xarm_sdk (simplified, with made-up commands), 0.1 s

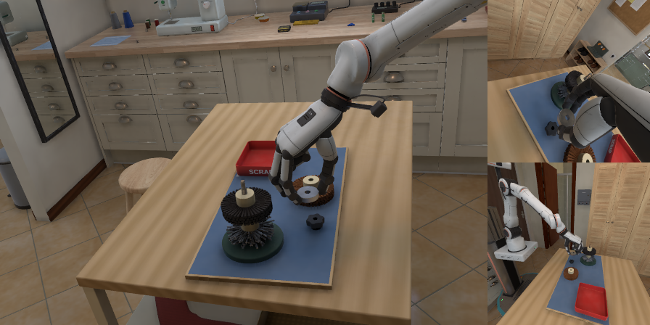R 632 -83 977, 1 -1 -100, 93 37 0, 40, tips 22 37 176, 34 97 178, 8 98 178, -15 61 79, -31 59 72. Camera 558 783 1558, 20 -85 -49, -98 -15 -14
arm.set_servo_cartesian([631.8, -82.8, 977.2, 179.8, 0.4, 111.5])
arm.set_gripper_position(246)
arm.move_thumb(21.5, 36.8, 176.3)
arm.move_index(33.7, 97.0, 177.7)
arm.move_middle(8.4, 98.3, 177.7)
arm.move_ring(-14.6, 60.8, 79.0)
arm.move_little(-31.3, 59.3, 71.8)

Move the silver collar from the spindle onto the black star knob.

arm.set_servo_cartesian([621.4, -87.2, 936.1, 180.2, 0.4, 111.5])
arm.set_gripper_position(153)
arm.move_thumb(22.1, 47.3, 174.1)
arm.move_index(32.9, 90.9, 176.5)
arm.move_middle(8.8, 93.7, 176.2)
arm.move_ring(-14.6, 60.6, 79.1)
arm.move_little(-30.4, 58.8, 72.1)
